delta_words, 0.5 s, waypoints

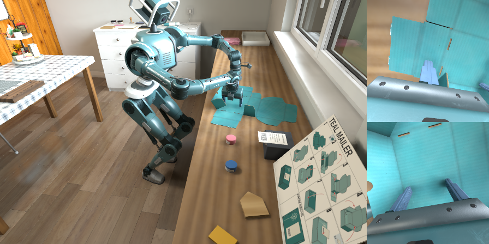R 268 676 1195, 15 93 35, 92 0 -40, 85. L 330 659 1372, 16 98 -7, -40 0 -92, 0. Base. Camera 694, -2 56 83, 100 4 0

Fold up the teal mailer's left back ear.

R down 8 tipaway 0 L right 105 up 4 near 6 tipaway 4 tipleft 7 B500500500
